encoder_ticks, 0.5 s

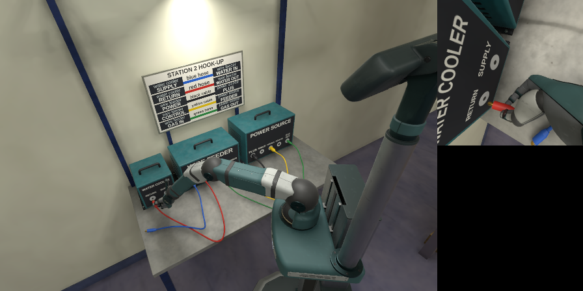R joints 19 81 58 5 149, 789 -241 925, 94 1 -35, -33 -32 -89, 3, tips 15 35 124, 16 60 126, 7 45 62. Torso joints 840. Base. Camera 207 580 1977, 16 -79 -59, -99 -13 -10
2260,2973,2706,2108,3745,3,15,35,124,16,60,126,7,45,62,840,0,0,2048

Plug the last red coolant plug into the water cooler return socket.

2260,2972,2706,2108,3745,0,22,69,107,22,25,108,7,45,63,840,0,0,2048
